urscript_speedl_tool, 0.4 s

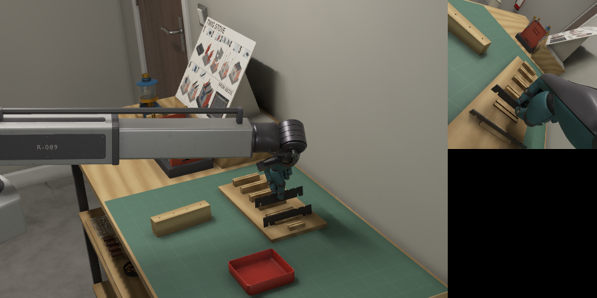R 64 892 1757, 11 99 4, -39 0 92, 0, tips 15 41 122, 24 53 121, 7 53 123, -8 28 67, -17 30 58. Base. Camera 964, -4 39 92, 100 9 0

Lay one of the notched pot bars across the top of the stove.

speedl(in_tool([0.001, 0.108, -0.164, 0.00, 0.00, 0.00]), a=5)
rq_move(255)
set_thumb([0.000, 0.000, 0.000])
set_index([0.000, 0.000, 0.000])
set_middle([0.000, 0.000, 0.000])
set_ring([0.000, 0.001, -0.004])
set_little([-0.001, 0.002, -0.003])
set_base([0.000, 0.000, 0.000])
